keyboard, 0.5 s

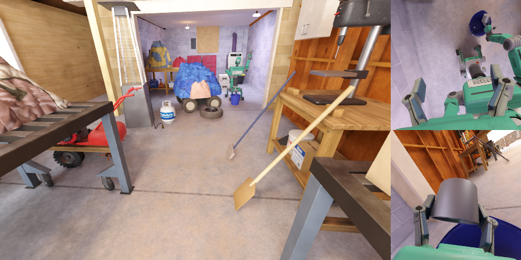R 1075 950 4420, 35 -7 -93, -70 64 -31, 80. L 1417 205 4632, 0 100 0, -99 0 -13, 116. Base. Camera 1344, -1 43 90, 100 2 0

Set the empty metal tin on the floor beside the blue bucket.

R> a8 r1 w9 i2 e5 l4 x10
